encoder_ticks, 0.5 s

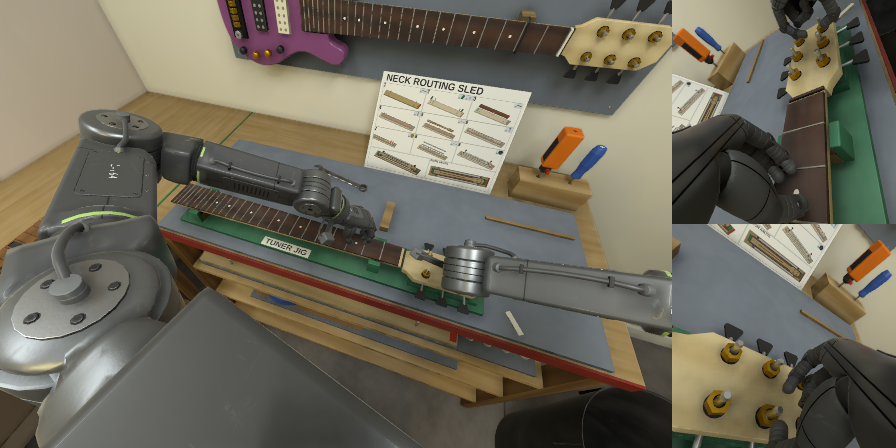R joints 89 18 -118 109 42 -76 116, 478 -19 83, 0 1 -100, 99 -15 0, 14, tips 11 20 91, 15 57 92, 6 37 56, -8 35 49, -18 34 45. L joints 78 66 -107 119 56 -33 24, 448 197 82, 0 0 -100, -73 68 0, 20, tips 13 -23 105, 18 -55 105, 3 -56 105, -11 -56 102, -23 -58 92. Torso joints 854. Base. Head 33 52. Camera 114 42 617, 51 34 -79, 55 -84 0
3058,2247,707,3285,2525,1180,3369,14,11,20,91,15,57,92,6,37,56,-8,35,49,-18,34,45,2938,2802,829,3397,2684,1674,2322,20,13,-23,105,18,-55,105,3,-56,105,-11,-56,102,-23,-58,92,854,0,0,2048,2428,2641

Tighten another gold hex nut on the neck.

3114,2301,674,3282,2509,1406,3124,13,14,21,90,15,58,92,6,36,62,-8,34,53,-18,33,48,2929,2799,826,3389,2675,1683,2325,22,14,-22,105,18,-57,106,4,-55,105,-11,-56,102,-23,-58,92,852,0,0,2048,2427,2640
